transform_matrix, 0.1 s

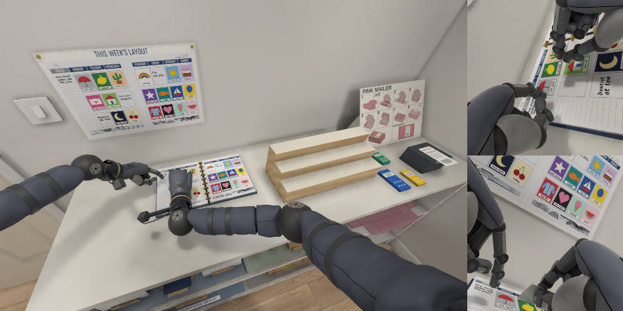R 621 135 75, 74 18 -64, 66 -7 74, 0, tips 15 42 123, 17 52 125, 7 45 63, -10 43 56, -22 42 51. L 619 248 48, 3 -2 -100, -74 67 -3, 0, tips 33 -78 94, 28 -110 121, 6 -41 64, -10 -37 59, -22 -38 54. Base. Head -9 42. Camera 133 -12 605, 73 -12 -67, -15 -99 0
right matrix: -0.087 0.664 0.743 0.621 0.981 -0.074 0.181 0.135 0.175 0.744 -0.645 0.075; gripper: 0.000; thumb: 0.015 0.042 0.123; index: 0.017 0.052 0.125; middle: 0.007 0.045 0.063; ring: -0.010 0.043 0.056; little: -0.022 0.042 0.051
left matrix: -0.674 -0.738 0.026 0.619 -0.738 0.674 -0.023 0.248 -0.001 -0.035 -0.999 0.048; gripper: 0.000; thumb: 0.033 -0.078 0.094; index: 0.028 -0.110 0.121; middle: 0.006 -0.041 0.064; ring: -0.010 -0.037 0.059; little: -0.022 -0.038 0.054
base: 0.000 0.000 0.000
head: -0.155 0.734

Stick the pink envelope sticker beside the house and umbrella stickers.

right matrix: -0.083 0.663 0.744 0.627 0.980 -0.080 0.181 0.152 0.179 0.744 -0.644 0.056; thumb: 0.018 0.052 0.120; index: 0.018 0.042 0.121; middle: 0.007 0.045 0.062
left matrix: -0.674 -0.738 0.026 0.618 -0.738 0.674 -0.023 0.247 -0.001 -0.035 -0.999 0.049; thumb: 0.032 -0.078 0.095; index: 0.028 -0.109 0.121; little: -0.022 -0.038 0.055
base: 0.000 0.000 -0.001
